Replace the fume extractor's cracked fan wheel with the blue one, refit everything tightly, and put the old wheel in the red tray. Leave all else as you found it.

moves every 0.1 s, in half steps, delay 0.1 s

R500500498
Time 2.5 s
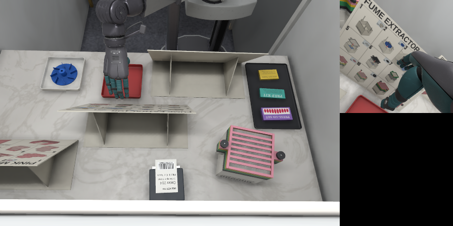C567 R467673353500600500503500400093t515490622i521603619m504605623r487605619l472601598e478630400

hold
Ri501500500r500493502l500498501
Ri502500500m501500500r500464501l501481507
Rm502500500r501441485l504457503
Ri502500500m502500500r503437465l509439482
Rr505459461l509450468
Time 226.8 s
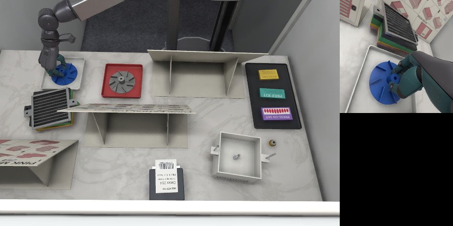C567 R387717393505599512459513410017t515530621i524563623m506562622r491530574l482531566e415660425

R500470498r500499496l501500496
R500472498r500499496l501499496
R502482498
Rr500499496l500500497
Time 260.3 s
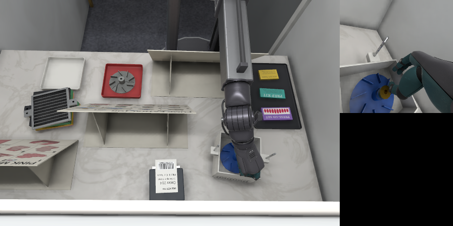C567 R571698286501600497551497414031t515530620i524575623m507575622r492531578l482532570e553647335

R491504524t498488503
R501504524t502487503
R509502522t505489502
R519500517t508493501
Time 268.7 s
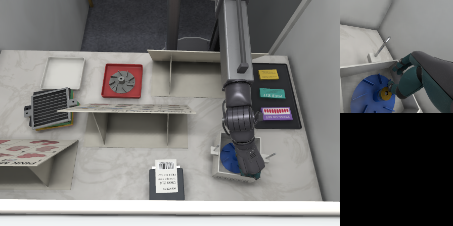C567 R572699286501600497551497414029t517531620i524575623m507575623r492531578l482532570e554647335

R483502519t496490502
R491502524t499488502
R501502524t502488502
R511500520t505490502
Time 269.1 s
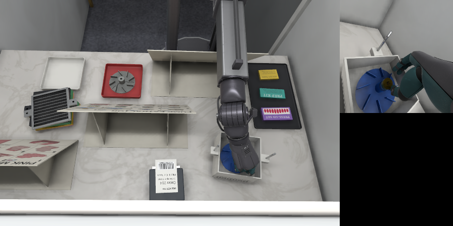C567 R569699290501600497552496415037t507523621i524575623m507575623r492531578l482532570e551648338

R520500515t508495501
R524500505t508499501
R524500495t506503500
R520500487t505506500
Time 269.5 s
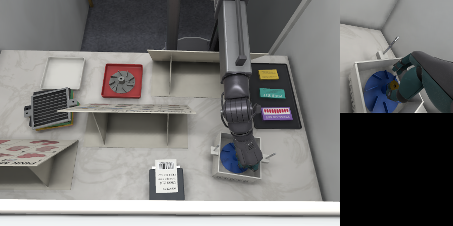C567 R573699293501600497552496415049t514511623i524575623m507575623r492531578l482532570e554648341

R513500480t502508499
R505500474t500510499
R493500474t497509498
R485500478t495507499
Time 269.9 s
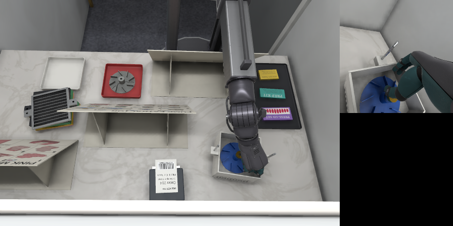C567 R576699289501600497552497414042t522518622i524575623m507575623r492531578l482532570e557648338

R476500485t493504499
R472502493t492499500
R472502505t493495501
R476502513t494491502
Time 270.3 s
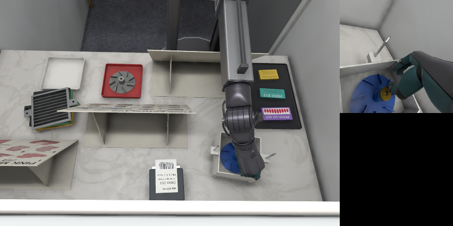C567 R572699286501600497552497414029t516530620i524575623m507574623r492531578l482532570e555647334

R483504519t497489502
R491504524t500487502
R501502526t503488502
R507500524t505492502
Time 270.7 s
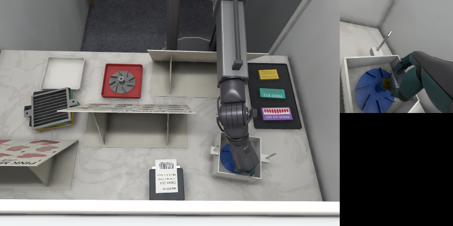C567 R569699290501600497552496415040t508520621i524575623m507575623r492531578l482532570e551648338

R501500526504500502500t506496501
R493500526508498502500t506500500
R492500514506482502500t503504500
R494500504502468502500t501506500
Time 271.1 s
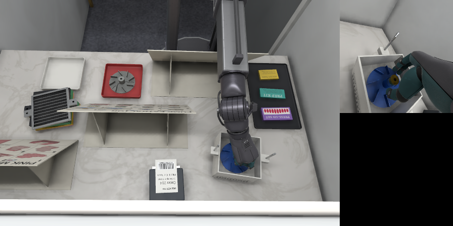C567 R569700296500600500554500416046t515514623i524575623m507575623r492531578l482532570e552647342

R498500500500476500500
hold
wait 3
Rt500503500i500497500m500497500
Rt500506500i500494500m500494500
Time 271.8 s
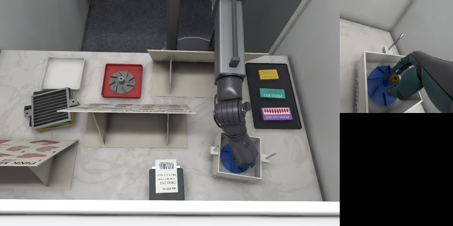C567 R569700296500600500565500424040t515520623i524575623m507575623r492531578l482532570e549647339

Ri500494500
Rt499506500i500494500m500494500
Rt499506499i500494500m500494500
Rt500506500i500494500m500494500
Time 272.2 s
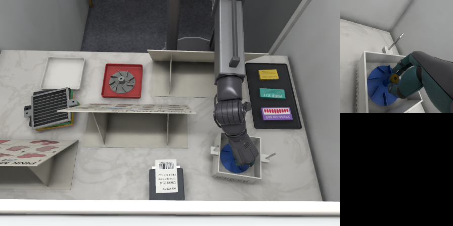C567 R569700296500600500565500424027t515526623i524568623m507568623r492531578l482532570e549647339

Rt500506499i499493499m500494499
Rt500500499i499494499m500499500
Rt500502499i500499500m500497499
Rt501515495i499495499m499492497r500500498l501500499
Rt503526490i498489497m499486494r500499496l501499496
Rt504530487i498485496m499484493l502499496
R498498498500502500500t504529487i498486496m499483493r500499496l502499496
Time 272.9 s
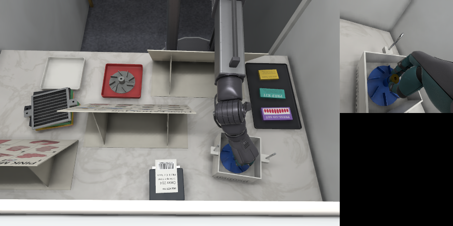C567 R569700296500600500565500424018t515530622i524562623m506564623r492531576l482532569e549647340

R500498498500524500500t504529487r500499496l502500496
R500498500500548500500t503530487r500499496l501500496
R500498502500558500500t504533485i497486496m499482492r500499496l501499496
R500498500500556500500m499481491r500499496l500499496
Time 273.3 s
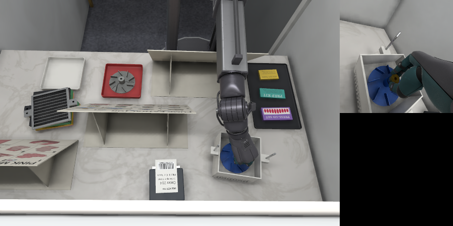C567 R569700296500600500551500414017t513530622i524560622m506564624r492530572l484531563e552647343

R500498500500536500500t508532485r500499496l500500496
Rt511532484r500499496
Rt513532484m498480490r500499496
hold
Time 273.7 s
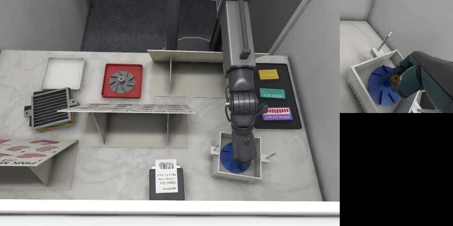C567 R569700296500600500526500403016t509531621i525559622m507565624r492528568l483531558e558647347

R498498500500504500500
R498498500500522500500t513532484m500481491r500501498l501500499
R498498500500540500500
R500498500500550502500
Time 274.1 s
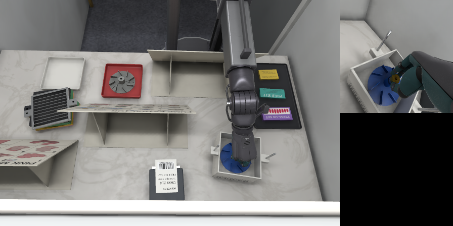C567 R569700296500600500520500402015t510532621i525559622m505564623r492528566l483531557e559647347

R498498500500550502500t514532484i496486495r499501498
R498498500500530500500
R498498500500512500500
hold
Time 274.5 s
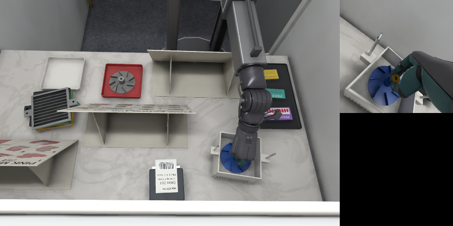C567 R569700296500600500489500401015t510532621i525560622m506565624r492529565l483531556e567647349

hold
R496498500500522500500t516532484m499479490l500500501
R496498500500538500500
R498498500500528500500
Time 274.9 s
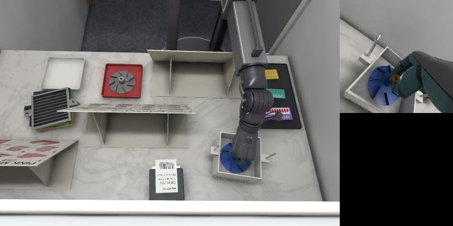C567 R569700296500600500483500401015t510532621i525560622m506565624r492529564l483531556e568647349

R498498500500512500500
Rt504527487i496486495m499477489
Rt492515493m500481492
hold
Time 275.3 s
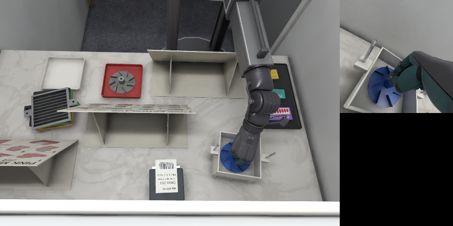C567 R569700295500600500471500404000t528550614i523558622m504560622r492529564l483531556e571647348

R498496508i499486495
R498480508t492512493i499485495m499484492
R500466508
R500470506t494513493m499485493
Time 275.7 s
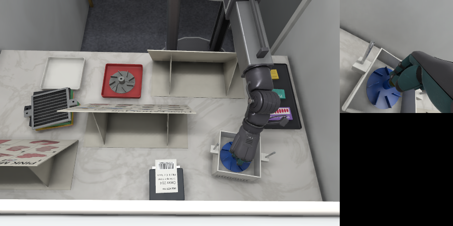C567 R569698295500600500470500405000t526551615i523558622m506558622r492529564l483531556e571646348

R500490502i498483494m501495498
Rt496514492
Rt491491506i500499500m501512508r499502514l499502514
Rt491493506i499496499m501509508
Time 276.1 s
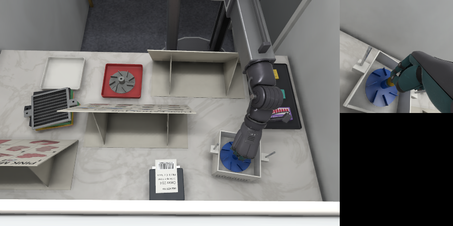C567 R569694296500600500470500404000t524550616i525558622m505543615r492529564l483531556e571643349

Ri499493498m501506506
Rt497498502i500495499
Rt499502499i499498499r500500499l501500501
Rt499500499i499502500m500503500
